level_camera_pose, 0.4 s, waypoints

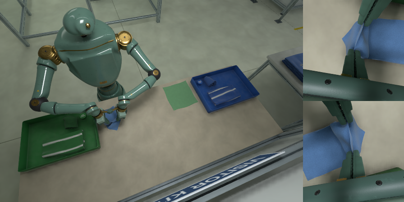R -292 1009 332, 28 95 -11, 31 -20 -93, 2. L -218 1009 355, -32 89 -32, -37 19 91, 2. Base. Camera 1094, 4 89 46, 100 -4 0
R427752333528595489531480407002 L445752339468589468463519591002 B500500500

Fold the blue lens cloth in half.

R424750339529595487532477408003 L442751345471589464462523589003
